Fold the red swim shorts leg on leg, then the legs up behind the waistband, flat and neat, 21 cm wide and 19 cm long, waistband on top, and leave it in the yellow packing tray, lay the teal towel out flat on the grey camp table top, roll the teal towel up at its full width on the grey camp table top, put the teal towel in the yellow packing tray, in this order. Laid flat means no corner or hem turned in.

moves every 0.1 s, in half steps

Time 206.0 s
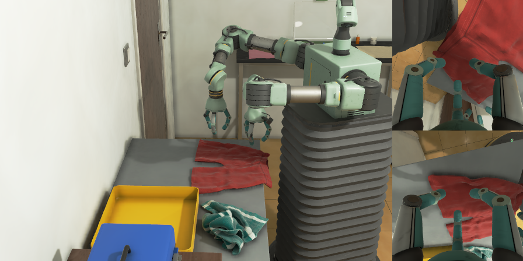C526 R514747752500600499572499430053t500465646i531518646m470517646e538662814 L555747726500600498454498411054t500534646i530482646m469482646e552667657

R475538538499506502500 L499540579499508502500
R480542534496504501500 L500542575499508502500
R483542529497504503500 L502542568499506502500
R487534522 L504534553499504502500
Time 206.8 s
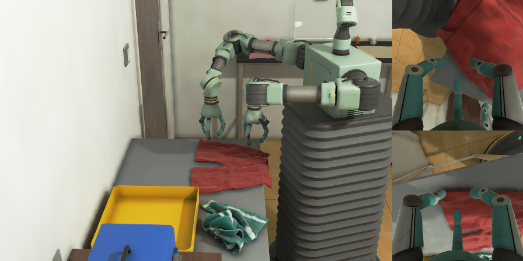C526 R509758760499600496569498428053t500465646i531518646m470517646e540669818 L555757743498600497449497414054t500534646i530482646m469482646e554676678

hold
hold
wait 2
R501496496 L501498496
hold
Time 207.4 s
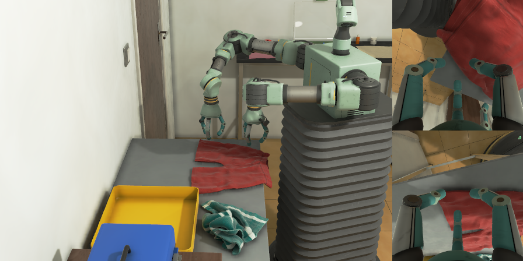C526 R509758760499600496569498428053t500465646i531518646m470517646e540669818 L555757743498600497449497414054t500534646i530482646m469482646e554676678

hold
hold
hold
R504500499 L501502498
R502506499 L501506496
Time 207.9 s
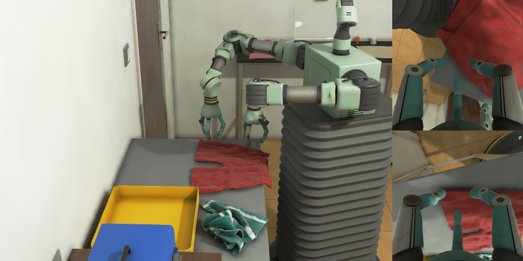C526 R509758759499600496569498428053t500465646i531518646m470517646e540669818 L555758742498600497449497414054t500534646i530482646m469482646e554676677

R501516498 L498516494
R501522496501500502500 L494522493
R501526496 L492526494498500501500
R501526496 L494526493
